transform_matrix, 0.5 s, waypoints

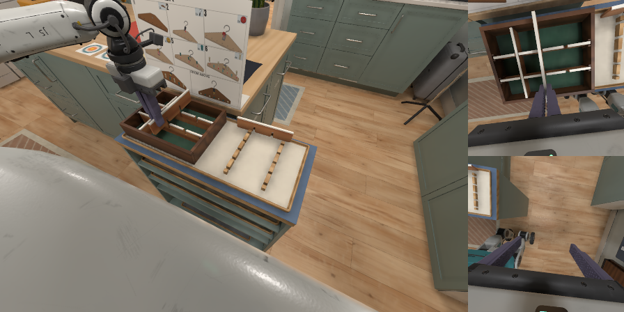R 320 -377 320, 0 0 -100, 0 -100 0, 128. L 394 413 97, 0 0 -100, -1 -100 0, 5. Base. Head 26 54. Camera 136 32 461, 53 26 -81, 43 -90 0
right matrix: 1.000 0.000 0.000 0.320 0.000 -1.000 0.000 -0.377 0.000 0.000 -1.000 0.320; gripper: 0.128
left matrix: 1.000 -0.010 0.001 0.394 -0.010 -1.000 0.001 0.413 0.001 -0.001 -1.000 0.097; gripper: 0.005
base: 0.000 0.000 0.000
head: 0.450 0.941

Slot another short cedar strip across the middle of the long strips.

left matrix: 1.000 -0.010 0.001 0.394 -0.010 -1.000 0.000 0.413 0.001 0.000 -1.000 0.058; gripper: 0.000
head: 0.447 0.940
